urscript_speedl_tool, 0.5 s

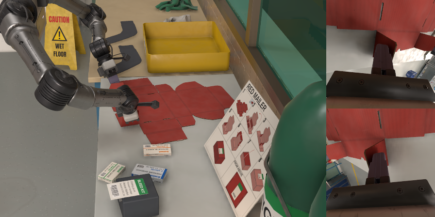R -114 969 1618, 8 79 61, 25 58 -78, 0. L -199 969 1886, 41 79 -45, 25 -57 -78, 0. Camera 1827, 0 50 87, 100 -1 0

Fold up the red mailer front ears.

speedl(in_tool([-0.020, -0.051, 0.075, 0.00, 0.00, 0.00]), a=5) # right
rq_move(254) # right
speedl(in_tool([-0.021, 0.051, 0.076, 0.00, 0.00, 0.00]), a=5) # left
rq_move(254) # left
